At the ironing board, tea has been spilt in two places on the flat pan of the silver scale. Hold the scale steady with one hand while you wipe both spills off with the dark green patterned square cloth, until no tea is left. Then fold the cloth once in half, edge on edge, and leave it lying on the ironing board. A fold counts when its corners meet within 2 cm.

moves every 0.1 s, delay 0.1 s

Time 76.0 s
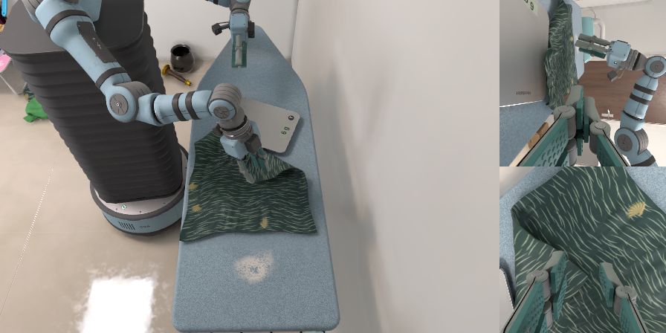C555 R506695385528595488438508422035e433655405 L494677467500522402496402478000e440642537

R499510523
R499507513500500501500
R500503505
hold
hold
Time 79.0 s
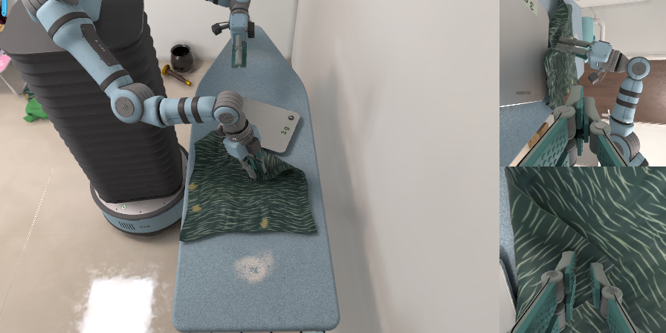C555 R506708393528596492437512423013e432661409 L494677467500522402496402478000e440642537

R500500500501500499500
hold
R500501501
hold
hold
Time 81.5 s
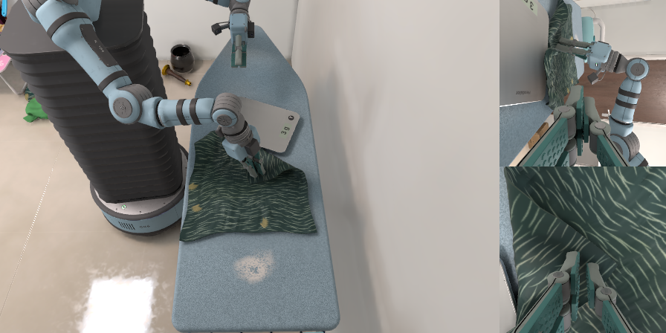C555 R506708393529595493438514423007e431661408 L494677467500522402496402478000e440642537

hold
hold
hold
hold
hold
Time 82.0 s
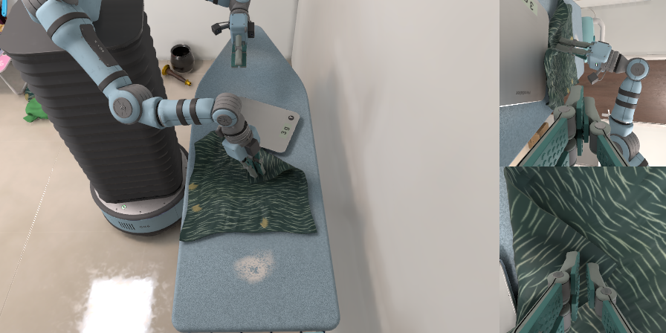C555 R506708393529595493438514423007e431661408 L494677467500522402496402478000e440642537

hold
hold
hold
hold
hold
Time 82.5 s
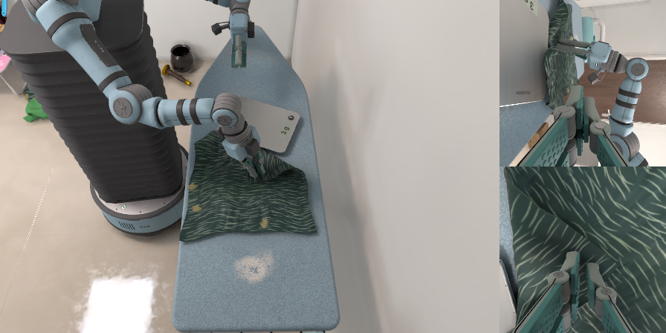C555 R506708393529595493438514423007e431661408 L494677467500522402496402478000e440642537

hold
hold
hold
hold
hold
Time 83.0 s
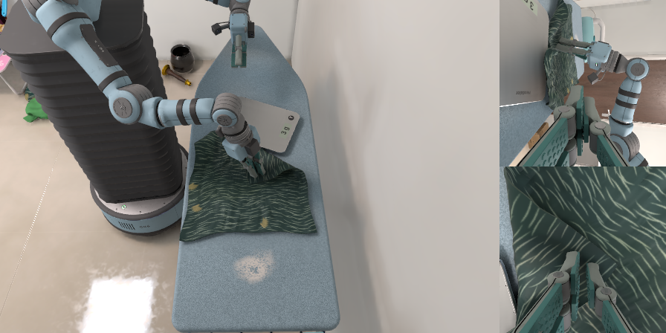C555 R506708393529595493438514423007e431661408 L494677467500522402496402478000e440642537

hold
hold
hold
hold
hold
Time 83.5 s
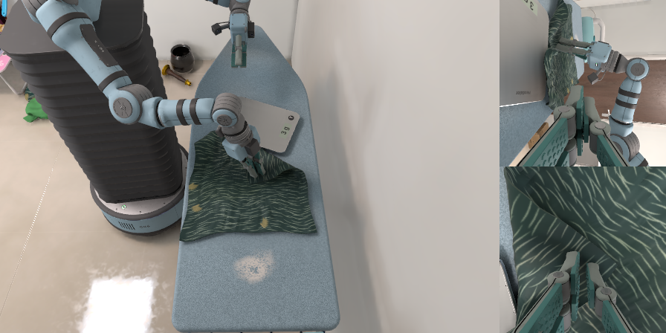C555 R506708393529595493438514423007e431661408 L494677467500522402496402478000e440642537

hold
hold
hold
R500501500500500500495
hold
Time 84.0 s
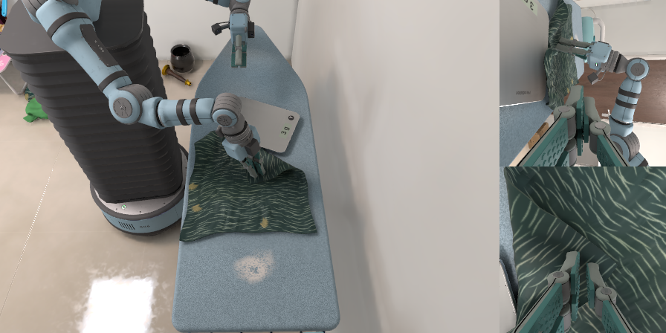C555 R506708393529595493438514423007e431661408 L494677467500522402496402478000e440642537

hold
R500500500
hold
hold
hold
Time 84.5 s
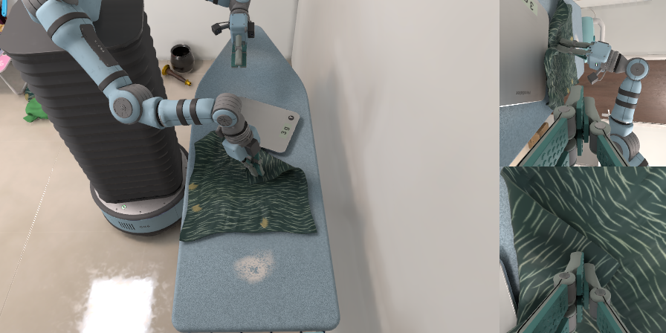C555 R506708393529595493438514423000e431661408 L494677467500522402496402478000e440642537

hold
hold
hold
R500493500500500500506
R499486500500500500510
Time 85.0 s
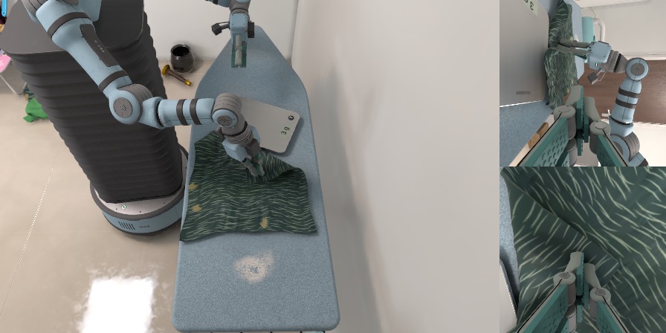C555 R506708393529595493438514423000e431661408 L494677467500522402496402478000e440642537

R498484501500504500500
R497486502501508501511
R496490502502512501500
R495494502503514502515
R494497503503516502500
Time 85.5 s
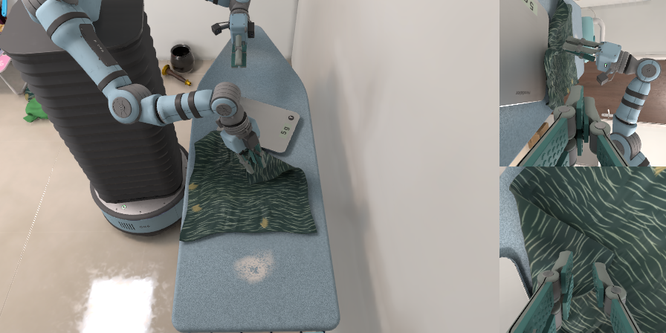C555 R505702393528596491428514432024e431660407 L494677467500522402496402478000e440642537

R495497503503517501515
R494497503503517501500
R494497503504516502512
R495497503503514501500
R496498503502512501500
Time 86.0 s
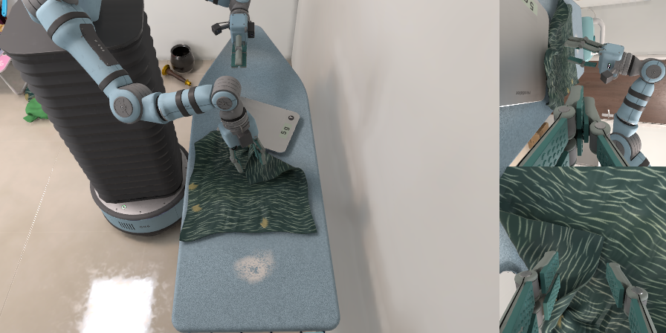C555 R502700394522597489411515457052e432660408 L494677467500522402496402478000e440642537

R497499502501507501500
R499499501501503501500
hold
hold
R500504500
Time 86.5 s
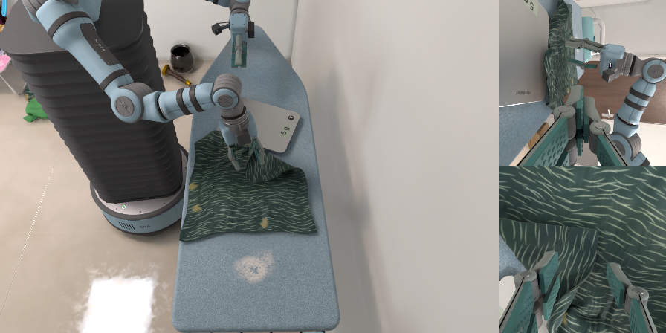C555 R501700395520597489408515465052e432660409 L494677467500522402496402478000e440642537

R500509500
R501513500
R501514500
R501514501500499499500
R501512501
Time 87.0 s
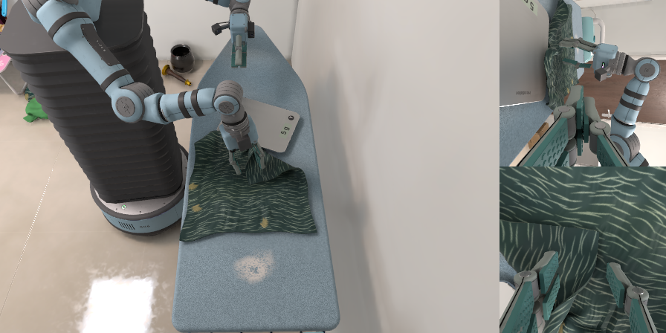C555 R502705395520597489408515465052e432661410 L494677467500522402496402478000e440642537

hold
hold
hold
R500500500500500500490
hold
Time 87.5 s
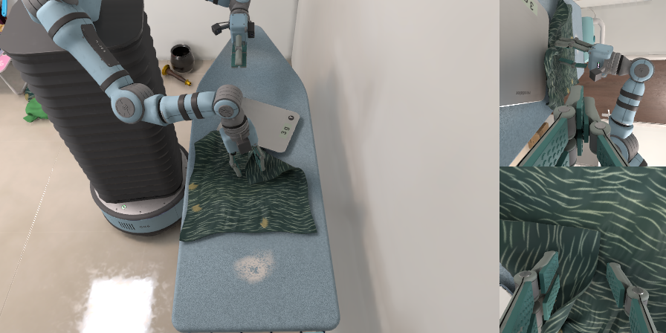C555 R502707395521597489408516464052e432662410 L494677467500522402496402478000e440642537

hold
hold
R499500501500500500488
hold
R500501500500500500483
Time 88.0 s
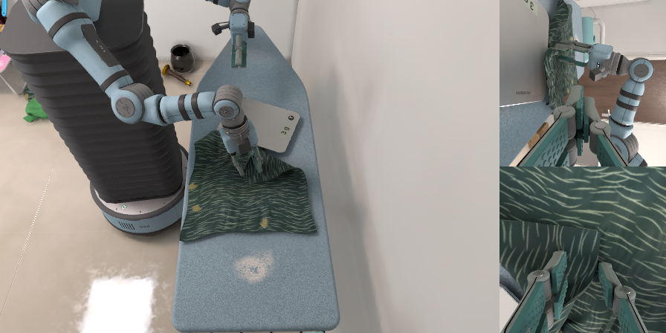C555 R502708395521597489408516464030e432662410 L494677467500522402496402478000e440642537

R500501500
R500501500500500500485
R500502500
R500502500500500500495
R500502500
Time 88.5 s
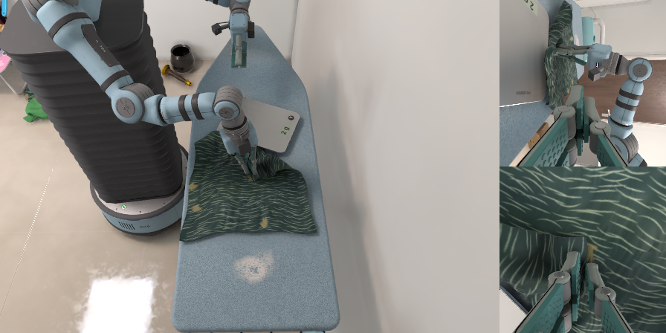C555 R502709395521597489408516464004e432662410 L494677467500522402496402478000e440642537

hold
hold
hold
hold
hold
